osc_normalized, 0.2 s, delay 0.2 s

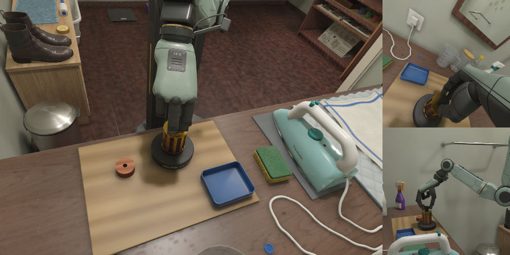R 425 -324 137, 0 0 -100, 87 -50 0, 22, tips 19 34 149, 31 76 150, 7 75 149, -13 51 68. Camera 727 -541 532, -50 44 -74, 51 85 15

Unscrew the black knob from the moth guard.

[0.000, 0.000, 0.000, 0.000, 0.000, 0.000, 0.80, -0.010, -0.082, 0.024, 0.009, 0.049, 0.012, 0.001, 0.033, 0.011, 0.000, 0.000, 0.000]
